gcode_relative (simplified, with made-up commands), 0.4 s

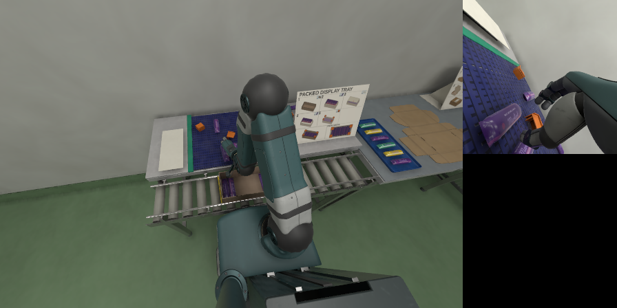R 513 121 925, 57 -6 -82, 74 47 48, 50, tips 15 14 124, 21 79 126, 4 79 125. Base. Head -7 56. Camera 10 164 1610, 56 -7 -83, -12 -99 0

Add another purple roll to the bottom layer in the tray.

G91 G1 X-0.6 Y6.6 Z-26.2 A0.0 B0.0 C1.2 S50.2
